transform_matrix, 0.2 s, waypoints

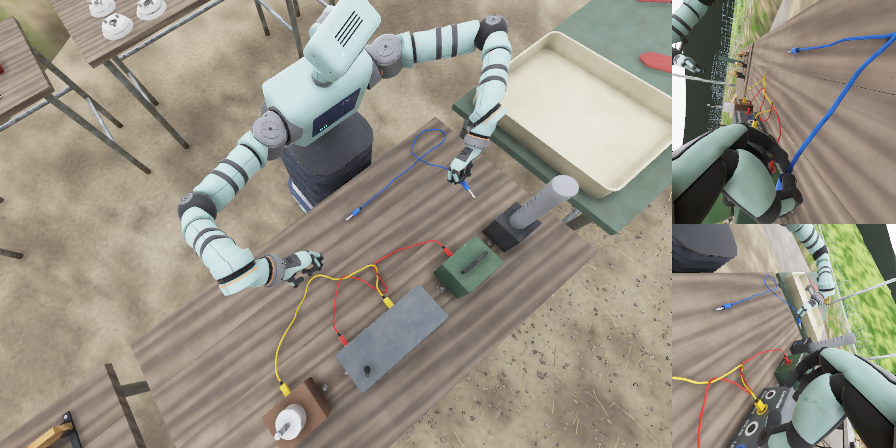R 552 -377 251, 34 0 -94, 0 100 0, 18, tips 14 18 91, 14 61 92, 6 36 62. L 577 148 106, 49 -3 -87, 7 100 0, 0, tips 15 -30 91, 18 -44 92, 6 -38 53. Base. Camera 736 -359 944, -33 15 -93, 61 78 -10
right matrix: -0.940 -0.005 0.340 0.552 -0.005 1.000 0.001 -0.377 -0.340 -0.001 -0.940 0.251; gripper: 0.018; thumb: 0.014 0.018 0.091; index: 0.014 0.061 0.092; middle: 0.006 0.036 0.062
left matrix: -0.872 0.067 0.486 0.577 0.059 0.998 -0.032 0.148 -0.487 0.001 -0.874 0.106; gripper: 0.000; thumb: 0.015 -0.030 0.091; index: 0.018 -0.044 0.092; middle: 0.006 -0.038 0.053
base: 0.000 0.000 0.000

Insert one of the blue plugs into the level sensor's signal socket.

right matrix: -0.941 -0.005 0.339 0.554 -0.004 1.000 0.002 -0.378 -0.339 0.000 -0.941 0.250
left matrix: -0.871 0.055 0.488 0.606 0.051 0.998 -0.022 0.158 -0.489 0.006 -0.872 0.083; thumb: 0.016 -0.038 0.088; index: 0.017 -0.038 0.088
